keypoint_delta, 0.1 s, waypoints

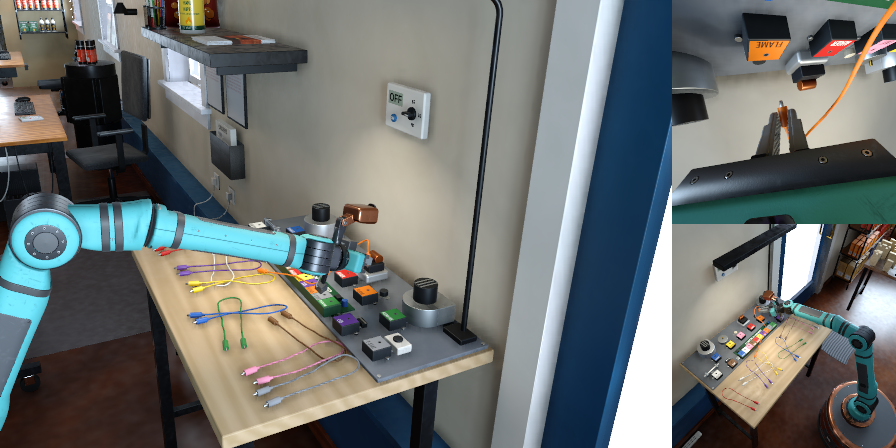R 85 671 1401, 56 40 73, -79 0 61, 12. Camera 802, 1 38 93, 100 -2 0

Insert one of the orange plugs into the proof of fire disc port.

R506521499492500507510500493
